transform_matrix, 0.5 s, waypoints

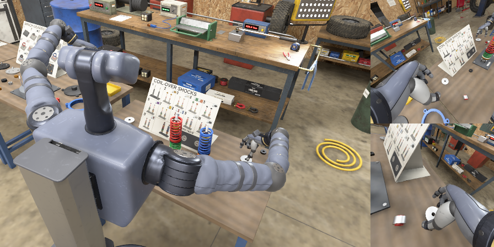R 620 -343 834, -20 29 -94, 83 56 0, 50, tips 15 3 124, 15 91 125, 6 43 74, -10 40 66, -21 39 60. L 581 481 1122, -20 -34 -92, -87 50 1, 28, tips 15 -17 124, 15 -77 125, 6 -43 74, -10 -40 66, -21 -39 59. Base. Camera -372 -400 1687, 75 29 -60, 39 -92 5
right matrix: -0.527 0.826 -0.197 0.620 0.774 0.563 0.290 -0.343 0.351 0.000 -0.937 0.834; gripper: 0.050; thumb: 0.015 0.003 0.124; index: 0.015 0.091 0.125; middle: 0.006 0.043 0.074; ring: -0.010 0.040 0.066; little: -0.021 0.039 0.060
left matrix: -0.457 -0.866 -0.204 0.581 -0.796 0.500 -0.340 0.481 0.396 0.007 -0.918 1.122; gripper: 0.028; thumb: 0.015 -0.017 0.124; index: 0.015 -0.077 0.125; middle: 0.006 -0.043 0.074; ring: -0.010 -0.040 0.066; little: -0.021 -0.039 0.059
base: 0.000 0.000 0.000

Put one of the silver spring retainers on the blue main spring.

right matrix: -0.518 0.833 -0.192 0.636 0.784 0.553 0.284 -0.359 0.343 -0.004 -0.939 0.813; thumb: 0.015 0.002 0.124; index: 0.015 0.090 0.125; middle: 0.006 0.043 0.073; little: -0.021 0.039 0.059
left matrix: -0.457 -0.866 -0.204 0.581 -0.796 0.500 -0.341 0.481 0.397 0.007 -0.918 1.122; gripper: 0.029; thumb: 0.015 -0.016 0.124; middle: 0.006 -0.044 0.073
